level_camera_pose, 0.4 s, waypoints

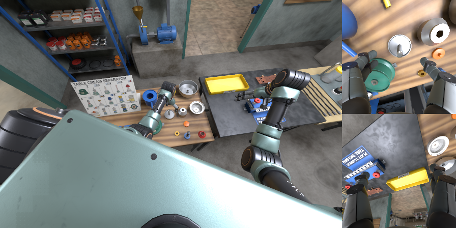R 447 537 355, 7 96 26, -96 0 28, 126, tips 0 -75 146, 12 74 147, -12 74 147. L -16 751 427, -1 100 0, 93 1 -37, 94, tips 0 56 145, 12 -55 147, -12 -55 147. Base. Camera 872, 0 89 45, 100 0 0
R612634339507596526404500528126t500500500i500500500m500500500 L496688357499600500593501463094t500500500i500500500m500500500 B500500500

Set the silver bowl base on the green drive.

L496696357499600501593502464094
